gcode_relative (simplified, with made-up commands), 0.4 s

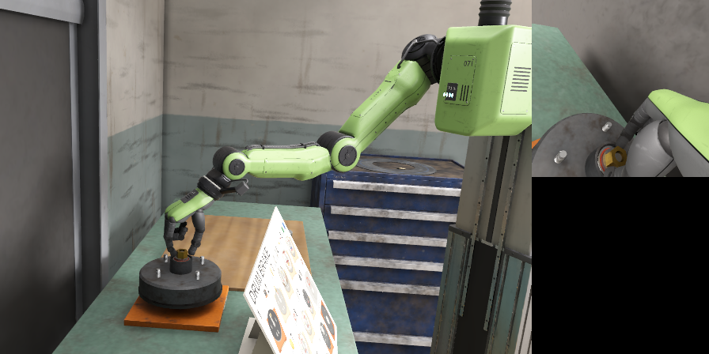R 708 -181 961, 3 -3 -100, 100 -3 3, 14, tips 15 26 124, 15 67 125, 7 44 74, -10 40 66. Base. Camera 1046 830 1380, -46 -86 -22, -89 45 6

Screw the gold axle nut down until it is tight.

G91 G1 X0.6 Y0.3 Z-0.4 A0.0 B0.0 C0.0 S6.1
M100 (thumb) -1.1 8.0 0.0
M100 (index) 0.1 -8.3 -0.1
